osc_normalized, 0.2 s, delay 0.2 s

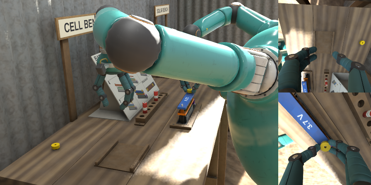R 382 -144 948, 0 0 -100, 94 -33 0, 18, tips 0 -18 144, 12 17 146, -12 18 146. L 381 337 1042, 0 0 -100, 96 27 0, 41, tips 0 29 145, 12 -28 147, -12 -28 147. Base. Camera -141 905 1322, 58 -76 -31, -80 -59 -4

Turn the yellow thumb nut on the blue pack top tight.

[0.000, 0.002, -0.001, -0.006, -0.012, -0.623, 0.95, 0.000, 0.000, 0.000, 0.000, 0.000, 0.000, 0.000, 0.000, 0.000, 0.000, 0.000, 0.000, 0.000, 0.000, 0.000, 0.35, 0.000, 0.000, 0.000, 0.000, 0.000, 0.000, 0.000, 0.000, 0.000, 0.000, 0.000, 0.000]
